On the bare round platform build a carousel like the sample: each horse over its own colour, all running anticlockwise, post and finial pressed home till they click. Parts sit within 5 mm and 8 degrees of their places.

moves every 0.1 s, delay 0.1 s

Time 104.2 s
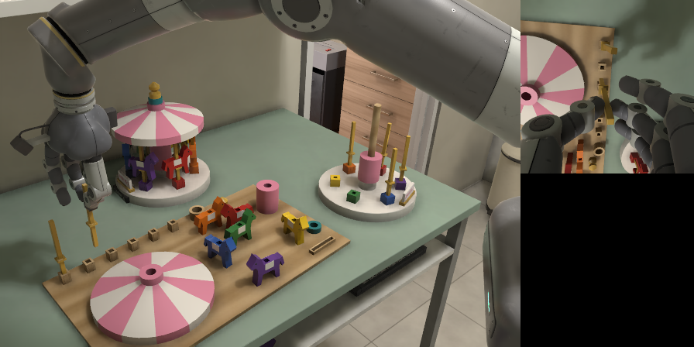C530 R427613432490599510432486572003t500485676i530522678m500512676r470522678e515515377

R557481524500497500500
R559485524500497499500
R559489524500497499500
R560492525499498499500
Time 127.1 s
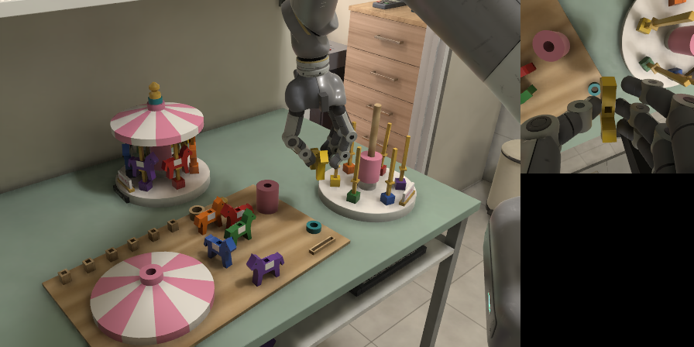C530 R531613474511599502598488516011t500482676i530525678m500517679r470524678e527500384

R524483534499513499500
R520491528500509500500
R513498519500505500500
R507501511500502500500
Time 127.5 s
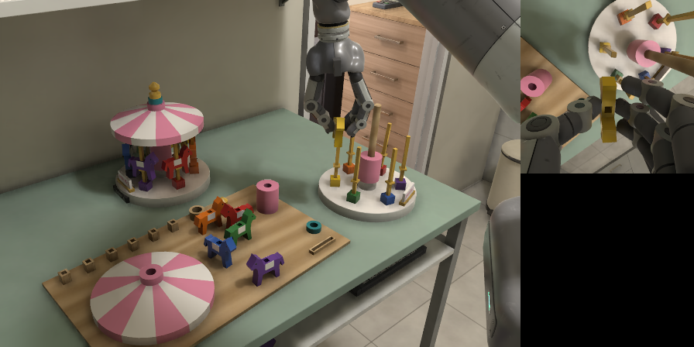C530 R541604489513599499599487494011t500482676i530525678m500517679r470524678e529503396

R503502505
hold
R500500499501500500500
hold
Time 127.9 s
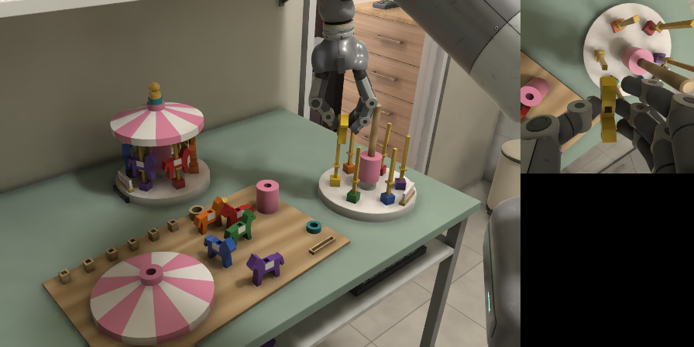C530 R543605492512599498599487493011t500482676i530525678m500517679r470524678e529504400

hold
R501500507
R501500514
R501500520
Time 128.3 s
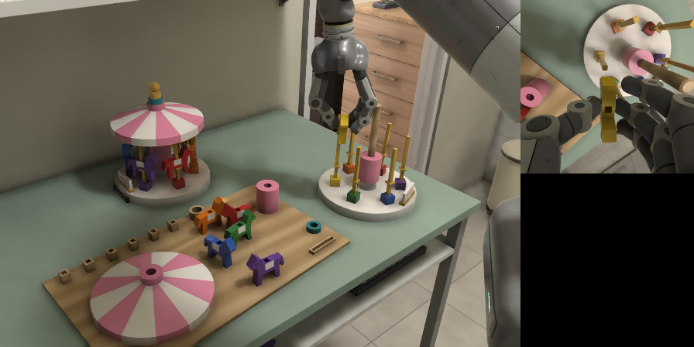C530 R543605493512599499599487492011t500482676i530525678m500517679r470524678e529505400

R502502523
R501508516499501501500
R500513508
R500513503
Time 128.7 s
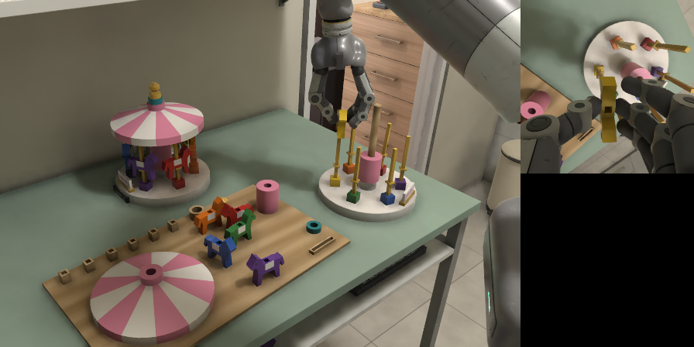C530 R544607501512599498599488492011t500482676i530525678m500517679r470524678e530509408

R500510500
R500508499
R500510499
R500516500
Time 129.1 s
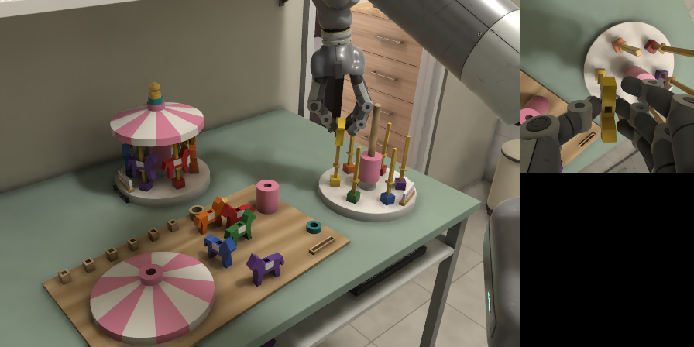C530 R544611502512599498599488492011t500482676i530525678m500517679r470524678e529511410

R501523500
R500527500
R500528500e492516504
R500526500
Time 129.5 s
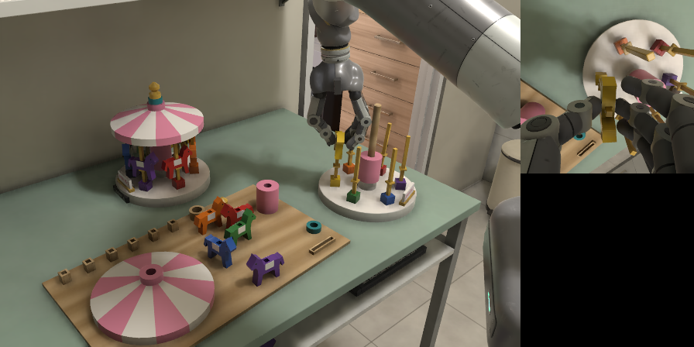C530 R544621502512599498599488492011t500482676i530525678m500517679r470524678e527516412

R500523500
R501516499
R501509499
R500503500
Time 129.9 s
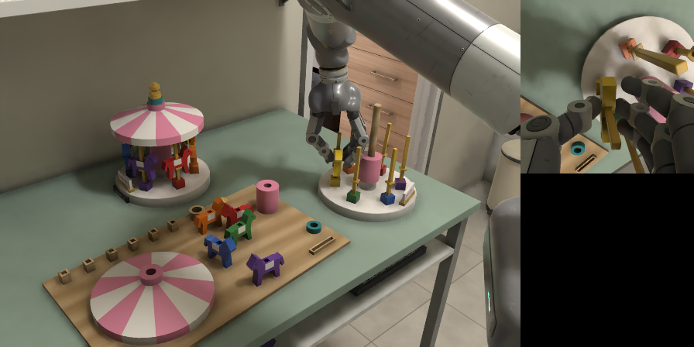C530 R544631502512599498599488492011t500482676i530525678m500517679r470524678e525522414

R500501500
hold
hold
Rt500499500m500495498
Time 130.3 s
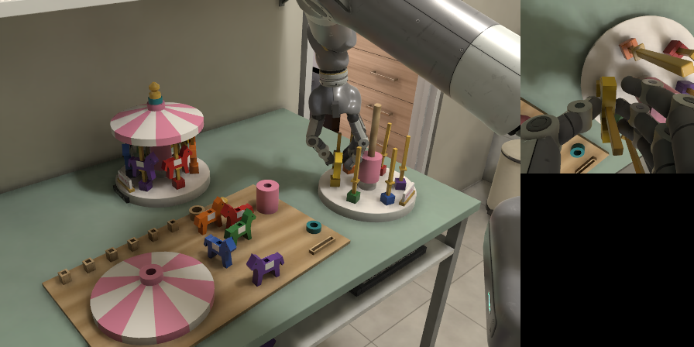C530 R544632502512599498599488492011t500482676i530525678m500517679r470524678e525522414

R500500500500499500500t500499500m500498500
Ri500501500m500501500r500501500
Rt500499500i500503500m500503500r500503500
Rt500497500i500504500m500504500r500504500
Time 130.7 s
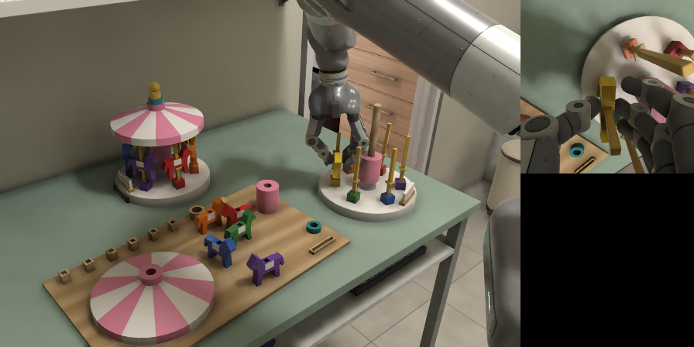C530 R544632502512599498599488492013t500480677i530525678m500517679r470525678e525522414

R500499500t500496500i500505500m500504500r500505500
R500493500t500493499i500503500m500507499
R500486500i500499500m500505499r500500501
R500479500i500496500r500497500
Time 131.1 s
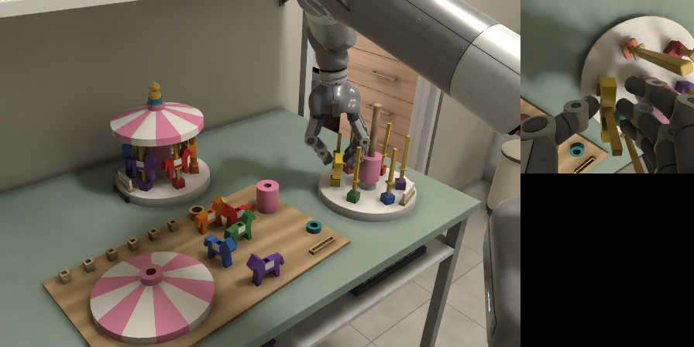C530 R544631502512599498599488493022t500477676i530530678m500522679r470529678e525521414

R500474500t500498500i500495500r500495500
R500471500i500497500
R500471500
R499471500
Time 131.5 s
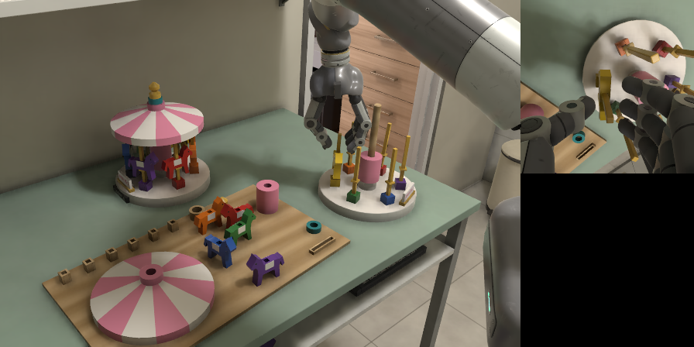C530 R544620502512599499599488492029t500473676i530525678m500525678r470526678e527515411

R499472498500499499500
R495472490500494499500
R488473479500488500500
R480478465500479500500
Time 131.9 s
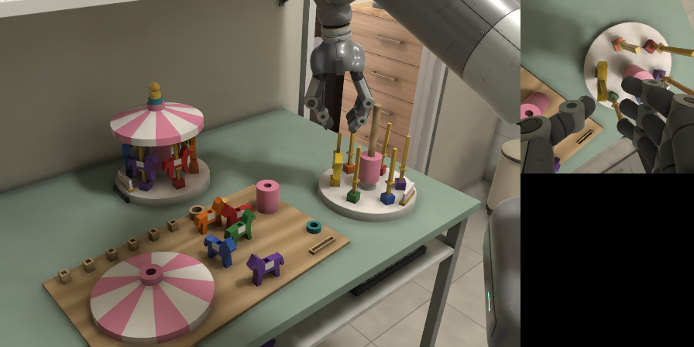C530 R543607500512599499599488497029t500473676i530525678m500525678r470525678e529508406

R475484455500472499500
R474492453499468498500
R475498455499466497500
R476504459499465496500
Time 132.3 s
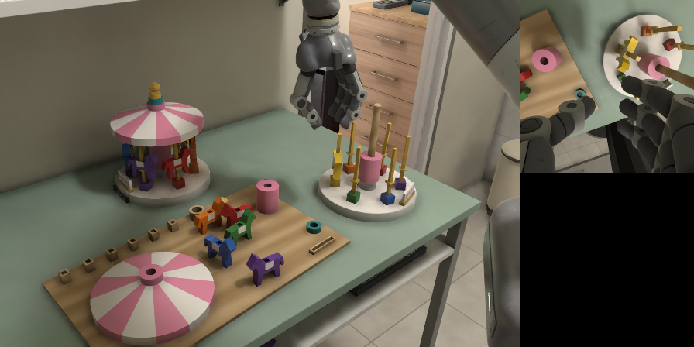C530 R533600482512599505593487536029t500473676i530525678m500525678r470525678e533495388

R477507460499465496500
R478509462499466496500
R480511463499466495500
R480513464499466495500
